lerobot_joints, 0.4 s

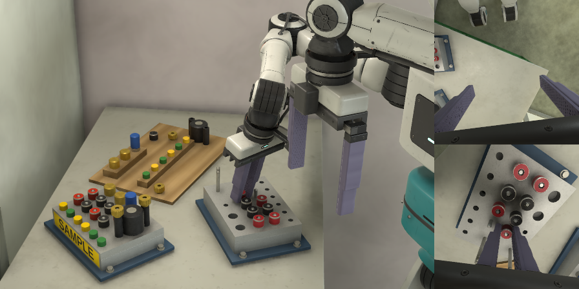R joints 101 70 -102 129 -99 97 -48, 363 -346 74, 7 -25 -97, 96 28 0, 21. L joints 139 13 -111 74 -43 98 -125, 437 57 345, 0 0 -100, 0 100 0, 128. Torso joints 318. Base. Camera 946 826 894, -36 -80 -47, -91 40 1
{"right_j1.pos": 101.4, "right_j2.pos": 70.3, "right_j3.pos": -102.4, "right_j4.pos": 129.4, "right_j5.pos": -99.3, "right_j6.pos": 96.5, "right_j7.pos": -47.8, "right_grip.pos": 16, "left_j1.pos": 139.1, "left_j2.pos": 12.8, "left_j3.pos": -110.9, "left_j4.pos": 73.8, "left_j5.pos": -42.8, "left_j6.pos": 97.5, "left_j7.pos": -124.9, "left_grip.pos": 100, "t1.pos": 317.7, "forward.pos": 0.0, "left.pos": 0.0, "turn_left.pos": 0.0}

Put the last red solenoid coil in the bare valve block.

{"right_j1.pos": 101.4, "right_j2.pos": 70.3, "right_j3.pos": -102.4, "right_j4.pos": 129.5, "right_j5.pos": -99.2, "right_j6.pos": 96.6, "right_j7.pos": -47.7, "right_grip.pos": 28, "left_j1.pos": 139.1, "left_j2.pos": 12.8, "left_j3.pos": -110.9, "left_j4.pos": 73.7, "left_j5.pos": -42.8, "left_j6.pos": 97.5, "left_j7.pos": -124.9, "left_grip.pos": 100, "t1.pos": 317.5, "forward.pos": 0.0, "left.pos": 0.0, "turn_left.pos": 0.0}
